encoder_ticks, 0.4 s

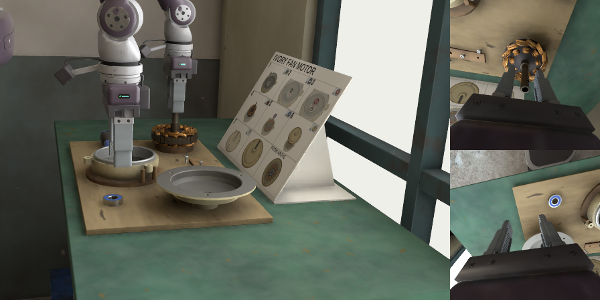R joints 13 32 27 122 4 -2 -16, 324 -248 952, 0 0 -100, 0 100 0, 54. L joints 1 51 21 77 0 32 0, 515 194 941, -1 0 -100, -1 100 0, 40. Torso joints 839. Base. Camera 199 -1208 1238, 29 92 -27, 96 -29 6
2191,2417,2353,3439,2089,2027,1864,54,2055,2627,2286,2923,2046,2410,2047,40,839,0,0,2048

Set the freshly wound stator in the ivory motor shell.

2191,2417,2352,3439,2089,2028,1864,54,2055,2629,2287,2923,2046,2406,2047,0,839,0,0,2048
